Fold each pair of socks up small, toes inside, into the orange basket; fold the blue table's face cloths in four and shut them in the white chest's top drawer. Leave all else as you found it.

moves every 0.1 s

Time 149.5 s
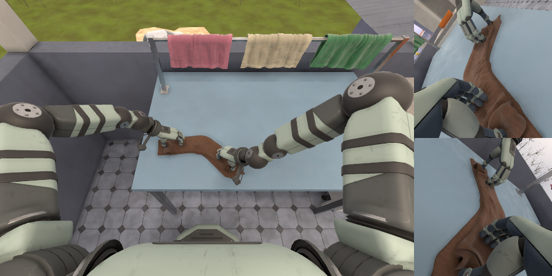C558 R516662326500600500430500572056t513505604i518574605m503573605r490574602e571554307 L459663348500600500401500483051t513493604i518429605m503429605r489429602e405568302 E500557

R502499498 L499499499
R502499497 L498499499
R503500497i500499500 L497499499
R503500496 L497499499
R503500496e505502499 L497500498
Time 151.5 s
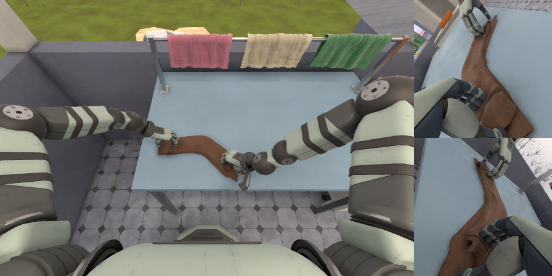C558 R520662321500600500430500572055t513505604i518573605m503573605r490574602e577555305 L453663347500600500401500483050t512492604i518429605m503429605r489429602e402567301 E500557

R501502499
R501502499 L500502499
R500501499
hold
hold
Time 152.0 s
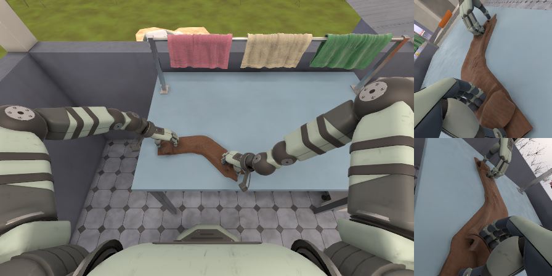C558 R521663321500600500430500572055t513505604i518573605m503573605r490574602e577556305 L452664347501600500401500483050t512492604i518429605m503429605r489429602e402568301 E500557

R500501499
R500502499 L500501499
R501502499 L500502499
R501502499 Lm500501500
L500502499
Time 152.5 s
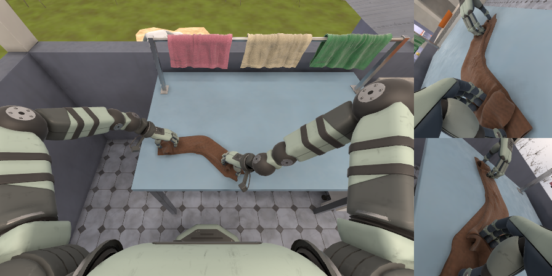C558 R520664322500600501430499572055t513505604i518573605m503573605r490574602e577557306 L452664348501600500401501483050t512492604i518429605m503429605r489429602e402568301 E500557

R500502499
hold
R501503499 L500502499i500500501
Ri500501500
R501502499i500501501m500501501 L500503499
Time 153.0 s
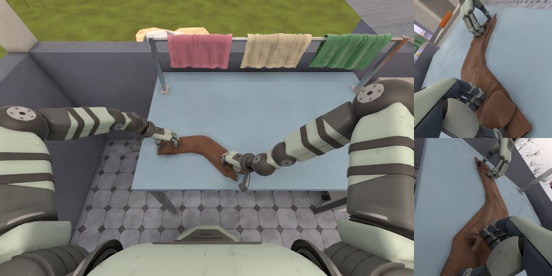C558 R520664322500600501430499572055t513505604i517573605m503573605r490574602e577557306 L453664348501600500401501483050t512492604i518430606m503430605r489429602e403568301 E500557

hold
L500503498500500501500
hold
Ri501501500m500501500 Lt501500500i500499499
Lm500499500
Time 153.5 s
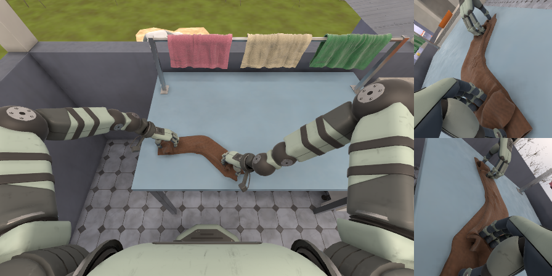C558 R520664322500600501430499572055t513505604i518572606m503573605r490574602e577557306 L453664348501600501401501484050t513492604i518430605m503430605r489429602e403568301 E500557

Rt500504500i500499499m500497500r500497500 L500503499t500496500i500501500m500503500r500504500
R500502500t500506500i500497499m500495500r500496500 L501502499t500495500i500505500m500505500r500505500
R499502501t500506500i500496500r500495500 L502502499t500495500r500505500
R499502501t500505500i500494500m500495500r500495500 Lt500495500i500505500m500505500r500505500
R499502500t500504500i500495500m500495500r500495500 L501503499t500496500i500505500m500504500r500505500
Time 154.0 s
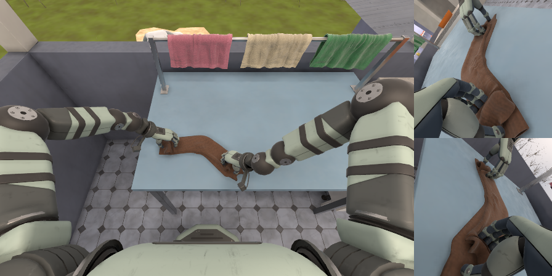C558 R520664323500600501430499572044t513512604i517568605m503568605r490568602e576557306 L453664348501600501401501484040t513487604i518434605m504434605r489436602e403568301 E500557

R499502500t500504500i500495500r500495500 L502503499t500496500i500505500m500504500r500505500
R500502501t500504500i500495500m500496500r500495500 L502502499t500496500i500505500m500504500r500505500
R500502501t500504500i500495500m500496500r500495500 L502502499t500496500i500505500m500504500r500505500
R499502500t499504500i500495500m500496500r500494500 L502503499t500496500i500505500m500504500r500505500
R499502500t499504500i500495500m500496501r500494500 Lt500495500i500505500m500504500r500504500
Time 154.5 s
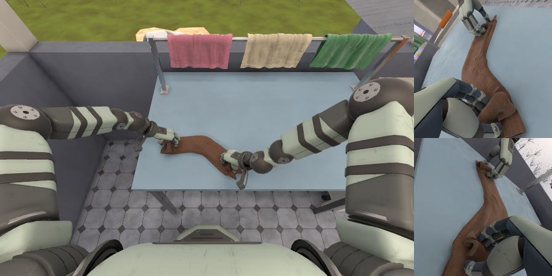C558 R519664324500600501430499572033t513517604i517562605m503563605r490560603e575557307 L455664348501600501401501484030t512483605i518440605m504440605r489444602e404568302 E500557

R500502500t500504500i500495500m500496501r500494500 L501503498t500495500i500505500m500504501r500504500
R500502500t500504500i500495500m500496500r500494500 L501503498t500495500i500505500m500504501r500505500
R499503501t500504500i500495500m500495500r500494500 L501503498t500495500i500505500m500504500
Rt500504500i500495500m500495500r500494499 L501503498t500495500i500506500m500505500r500505500
R500502500t500504500i500495500m500496500r500494499 L502503499t500495500i500506500m500505500r500505500
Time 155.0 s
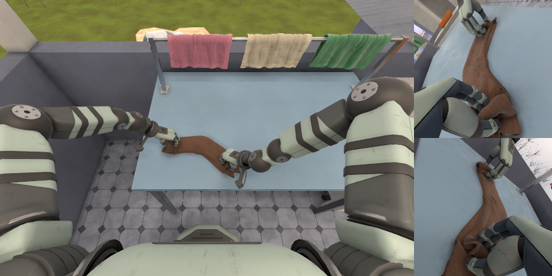C558 R518664325500600501430499572021t513522605i517556605m503556605r490551602e574557307 L456664349501600501401501484019t512477605i518446606m504446605r489450602e404568302 E500557

R500502500t500504500i500495500m500496500r500494500 Lt500494500i500506500m500505500r500505500
R500503501t500504500i500495500m500496500 L501503498t500494500i500507500m500505500r500505500
R500503501t500505500i500495500m500496500r500495500 L501503498t500493500i500507500m500505500r500505500
R500502500t500505500i500494500m500496500r500494500 L502503498t500493499i500508499m500505500r500505500
R500503500t500505500i500494500m500496501r500494500 L502503499t501492499i500509498m500506499r500505500
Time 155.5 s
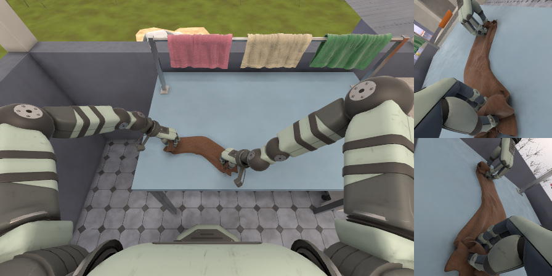C558 R517664326500600501430499572010t513528605i517550606m503551605r490543603e573556307 L457664349501600501401501483008t512473606i518453606m504452606r489457602e405568303 E500557

R500503500t500506500i500494500m500496501r500494499 Lt501496499i499503499m500506500r500505500
R500503500t500506499i500493499m500495500 L501503498i499502499m500506500
R500503500t499507500i500493499m500494500 L501503498m500506499
Rt499507499i500493498m500494499 Lt501486496i499507498m500503498
Rt499503499i500498499m500494500r500499500 Lt503472489i499515494m500506496
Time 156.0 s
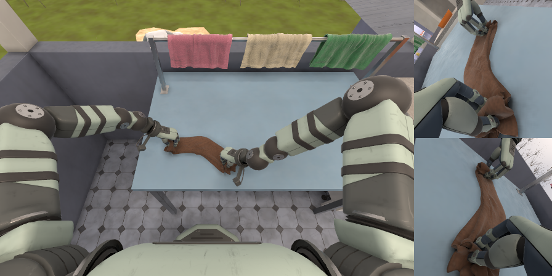C558 R516664326500600501430499572002t513530606i518544606m503545606r490539602e572556308 L458664349500600501401501484005t512473606i517454606m503455606r489461603e406568303 E500557

Rt500513496i500494498m500497499 L500502498t505460479i498522489m501510494
Rt502527489i499486494m501494496 Lt506459476i498524487m501512493
Rt505539479i498478490m501490494 L500503498
R502502498t505542474i496477487m501488493 Lt506460476
Ri494478488
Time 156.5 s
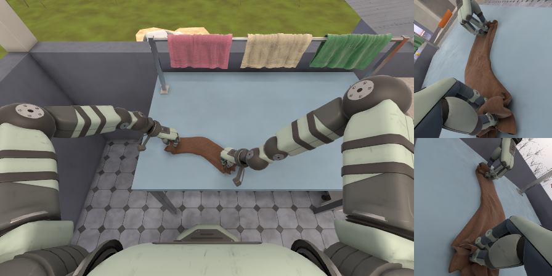C558 R516664326500600501430500572000t513532606i518543606m504544605r490539602e572556308 L458664349500600501401500483003t512471605i518455606m505455605r489460603e406568303 E500557

Rt506543474i496476487m501487493 L500502499t506460476
hold
hold
hold
hold
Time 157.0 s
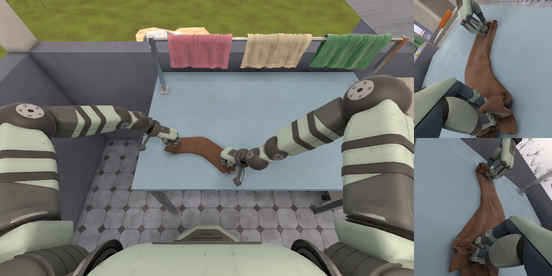C558 R516664326500600501430500572000t513532606i519544606m506545606r490539602e572556307 L458664349500600500401500483003t513471605i518455606m505455606r489460603e406568303 E500557

hold
hold
R500496500
R500492500499499500500
R499489501
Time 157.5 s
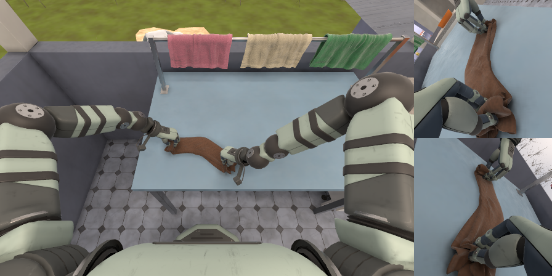C558 R516662326500600500430500571000t513532606i519544606m506545606r490538602e572555307 L458664349500600500401500483003t513471605i518455606m505455605r489460603e406568303 E500557

R498488502500499500500
R497486503500498500500
R496485504500497500500
R494484506500497500500
R492485507500497500500
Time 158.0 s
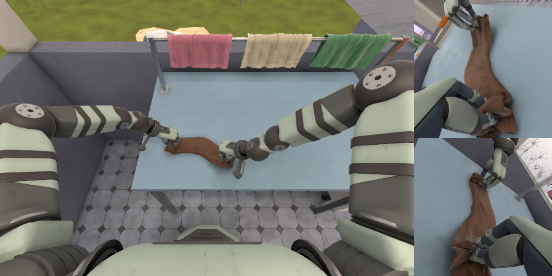C558 R514654329500600500427500568000t513532606i519544606m506545606r490538602e571548305 L458664349500600500401500483003t513471605i518455606m505455605r489460603e406568303 E500557

R490487508500496500500
R488487510500495500500
R487489511500495500500
R486491512500495500500
R485494512500495500500
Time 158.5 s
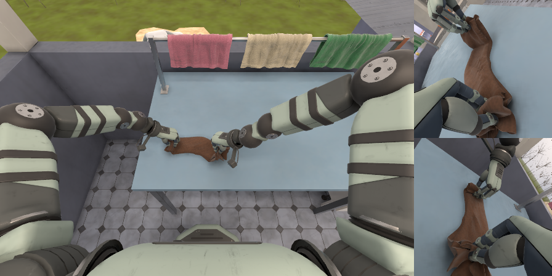C558 R507648335500600499421501561000t513532606i519544606m506545606r490538602e567544305 L458664349500600500401500483003t513471605i518455606m505455605r489460603e406568303 E500557

R485496513500495500500
R484499513500493500500
R483500512500491500500
R484502511500491501500
R484504511501491501500
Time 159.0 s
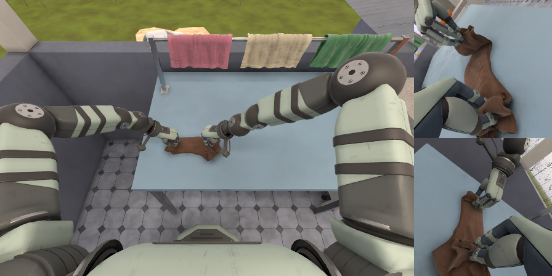C558 R498649341500600499413500550000t513532606i519544606m506545606r490538602e560546307 L458664349500600500401500483003t513470605i518455606m505455605r489460603e406568303 E500557

R485506511501491500500
R486507510500492500500
R486508509500493500500
R488510508500493500500
R490511507500494500500
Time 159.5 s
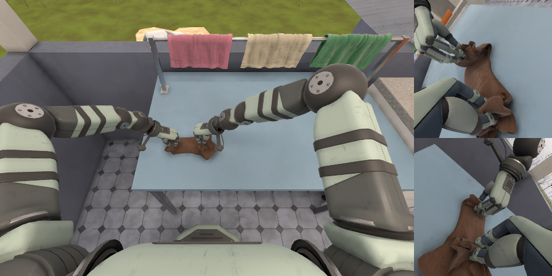C558 R491653347501600499407501537000t513532606i519544606m506544606r490538602e553552310 L458664349500600500401500483003t513470605i518455606m505455605r489460603e406568303 E500557

R492512505500495500500
R494512503501496501500
R496512502501496501500
R497512502500497500500
R498511501500497500500
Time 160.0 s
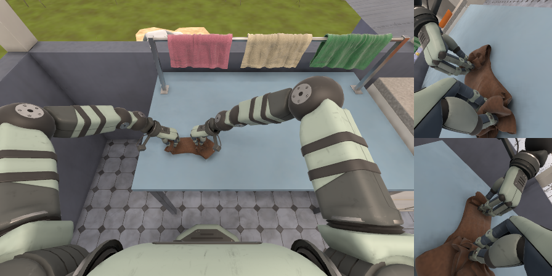C558 R488660349500600500405500530000t513532606i519544606m506544606r490538602e549560312 L458664349500600500401500483003t513470605i518455606m505455605r489460603e406568303 E500557

R499507500
hold
hold
hold
hold
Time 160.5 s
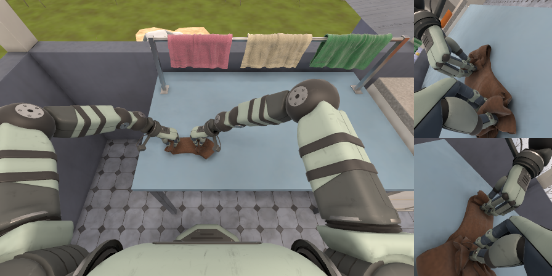C558 R487661349500600500404500529000t513533606i519544606m506544606r490538602e548562312 L458664349500600500401500483003t513470605i518455606m505455606r489460603e406568303 E500557

hold
hold
hold
Rt505540477i497477488m498488494r500501500
Rt502524489i498490495m498496497r499508501
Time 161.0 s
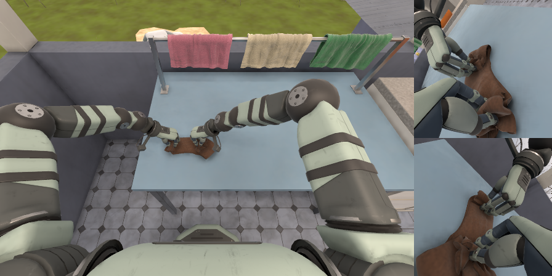C558 R487661349500600500404500529000t513533606i518544606m507545606r490539602e548562312 L458664349500600500401500483003t513470605i518455606m505455606r489460603e406568303 E500557

Rt500498498i499508500m497509499r498520502
Rt499485499i500516500m498515500r500518500
Rt500482499i500518499m498515500
Rt500482499i500512498m499510500r501507499
Rt500488499i500503499m499503500
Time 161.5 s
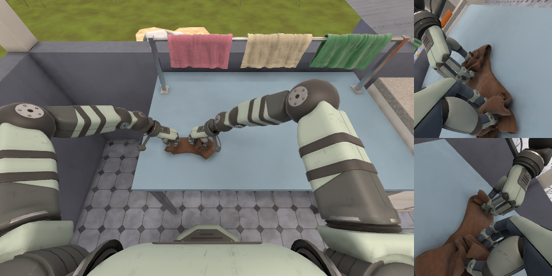C558 R487661349500600500404500529033t513516604i518562605m503561605r489560603e548562312 L458664349500600500401500484003t513470605i518455606m505455606r489460603e406568303 E500557

Ri500499500
hold
Rt500499500
Rt500501500
Rt500502501
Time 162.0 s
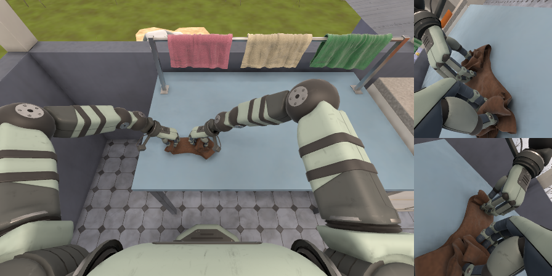C558 R487661349500600500404500529035t513513603i518561605m503561605r489561603e548562312 L458664349500600500401500484003t513470605i518454606m505455606r489460603e406568303 E500557

Rt500503501
Rt500504501
Rt500504500
Rt500504500
hold
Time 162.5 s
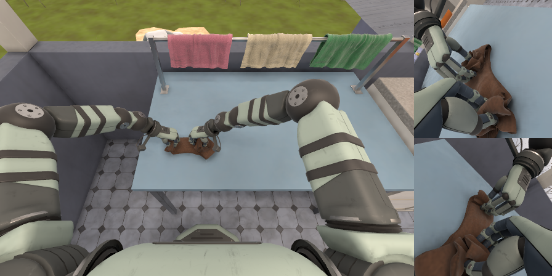C558 R487661349500600500404500529031t513518604i518561605m503561605r489561603e548562312 L458664349500600500401500483003t513470605i518454606m505455606r489460603e406568303 E500557

hold
hold
R501489500t499498500i500503500m500503500r500503500
R501479500t499493500i500506500m500506500r500506500
R501474499t499490500i500509500m501509500r500509500
